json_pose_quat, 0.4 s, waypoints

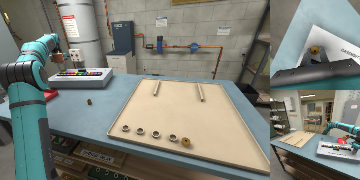R 545 774 966, 0 0 -100, 95 -32 0, 27. Base. Camera 191 -280 1268, 66 57 -49, 63 -78 -6
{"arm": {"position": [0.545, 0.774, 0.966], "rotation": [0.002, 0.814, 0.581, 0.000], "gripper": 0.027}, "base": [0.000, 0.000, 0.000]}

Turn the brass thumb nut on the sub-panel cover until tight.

{"arm": {"position": [0.546, 0.774, 0.966], "rotation": [0.002, 0.828, 0.560, -0.002], "gripper": 0.000}}
